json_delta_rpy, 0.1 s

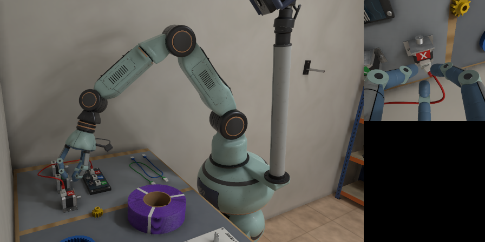R 545 -61 102, 35 19 -92, 56 74 37, 22, tips 0 -19 147, 17 9 146, -16 9 147. Base. Camera 668 796 552, -50 -82 -29, -86 51 6

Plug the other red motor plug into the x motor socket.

{"arm": {"position": {"x": -0.9, "y": 2.3, "z": -0.7}, "rotation": {"roll": -0.2, "pitch": -1.7, "yaw": -4.0}, "grip": 0.16}}
